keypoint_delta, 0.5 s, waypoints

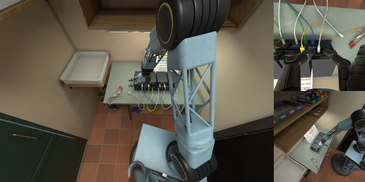R 56 750 573, -7 98 19, -100 -7 1, 25, tips 0 -25 176, 30 125 157, 0 23 178, -30 124 158. Base. Camera 899, 0 83 55, 100 0 0

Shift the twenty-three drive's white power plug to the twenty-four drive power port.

R494531454503465587512468585t500501500i500500500m500500500r500501500 B500500500
